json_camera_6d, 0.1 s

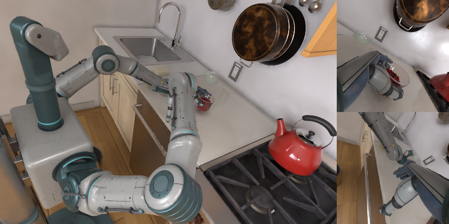R 9 -6 815, -20 76 62, 17 -60 78, 93, tips 15 -10 122, 21 103 119, 4 105 123, -13 105 119, -28 101 98. L 196 -64 1030, 76 64 -11, -53 53 -66, 78, tips 13 -4 123, 21 -101 120, 4 -92 123, -12 -95 120, -28 -94 102. Camera 1539, 19 -76 -62
{"right": {"position": [0.009, -0.006, 0.815], "rotation": [-0.965, -0.263, 0.007, 0.169, -0.598, 0.784], "gripper": 0.093, "thumb": [0.015, -0.010, 0.122], "index": [0.021, 0.103, 0.119], "middle": [0.004, 0.105, 0.123], "ring": [-0.013, 0.105, 0.119], "little": [-0.028, 0.101, 0.098]}, "left": {"position": [0.196, -0.064, 1.030], "rotation": [0.366, -0.563, -0.741, -0.532, 0.527, -0.663], "gripper": 0.078, "thumb": [0.013, -0.004, 0.123], "index": [0.021, -0.101, 0.120], "middle": [0.004, -0.092, 0.123], "ring": [-0.012, -0.095, 0.120], "little": [-0.028, -0.094, 0.102]}}

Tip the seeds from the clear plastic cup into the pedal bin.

{"right": {"position": [0.008, -0.007, 0.814], "rotation": [-0.965, -0.262, 0.008, 0.169, -0.598, 0.783], "gripper": 0.093, "thumb": [0.015, -0.010, 0.122], "index": [0.021, 0.103, 0.119], "middle": [0.004, 0.105, 0.123], "ring": [-0.013, 0.105, 0.119], "little": [-0.028, 0.101, 0.098]}, "left": {"position": [0.158, -0.096, 1.020], "rotation": [0.365, -0.562, -0.742, -0.534, 0.527, -0.661], "gripper": 0.062, "thumb": [0.016, -0.035, 0.119], "index": [0.021, -0.085, 0.123], "middle": [0.004, -0.085, 0.123], "ring": [-0.012, -0.093, 0.120], "little": [-0.028, -0.092, 0.103]}}
